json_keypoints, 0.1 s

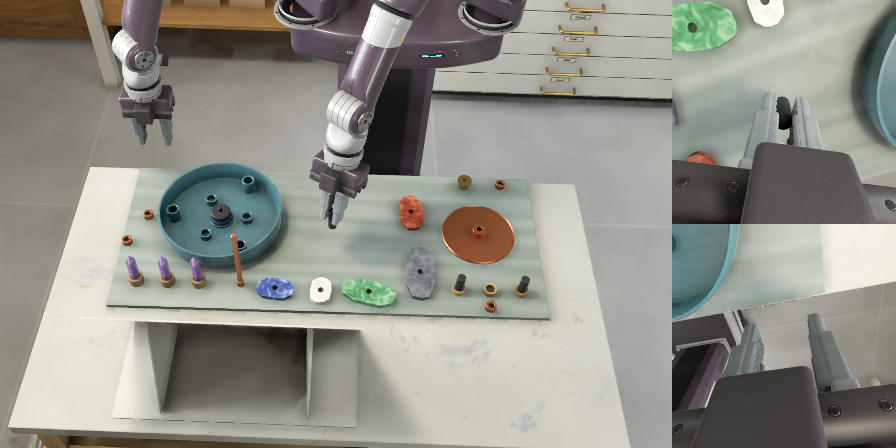R 268 -488 860, 0 0 -100, -1 -100 0, 42. L 456 -121 862, 22 -12 -97, -49 -87 0, 15. Base. Camera 1348 -105 1972, -62 -1 -79, -3 100 2
{"right": {"points": [267.9, -487.7, 980.0, 267.9, -457.4, 859.8, 267.6, -519.1, 860.1]}, "left": {"points": [429.6, -106.2, 978.0, 447.6, -135.7, 861.8, 464.7, -105.5, 862.0]}, "base": [0.0, 0.0, 0.000]}

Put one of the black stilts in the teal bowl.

{"right": {"points": [267.8, -487.6, 979.7, 267.8, -457.3, 859.6, 267.4, -519.0, 859.8]}, "left": {"points": [411.3, -164.2, 974.2, 432.8, -188.6, 858.3, 442.9, -170.8, 858.2]}, "base": [-0.1, -0.1, 0.000]}
